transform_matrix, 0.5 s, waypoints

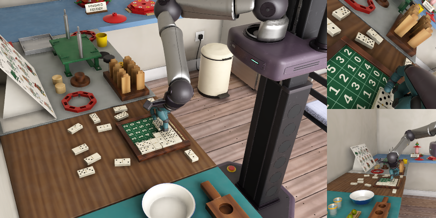R 427 -52 30, 0 0 -100, 2 -100 0, 29, tips 17 17 107, 16 77 108, 6 45 63, -10 42 56, -22 41 51. Base. Camera 910 896 869, -38 -72 -58, -89 45 3
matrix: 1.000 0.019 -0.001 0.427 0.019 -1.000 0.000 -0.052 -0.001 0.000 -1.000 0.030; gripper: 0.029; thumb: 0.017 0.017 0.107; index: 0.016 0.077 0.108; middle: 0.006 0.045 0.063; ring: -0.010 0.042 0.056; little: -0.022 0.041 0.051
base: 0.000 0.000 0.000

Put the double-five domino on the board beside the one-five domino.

matrix: 0.999 0.037 -0.002 0.423 0.037 -0.999 0.000 -0.050 -0.002 0.000 -1.000 0.019; gripper: 0.014; thumb: 0.016 0.024 0.105; index: 0.017 0.069 0.106; ring: -0.010 0.042 0.057; little: -0.021 0.041 0.052
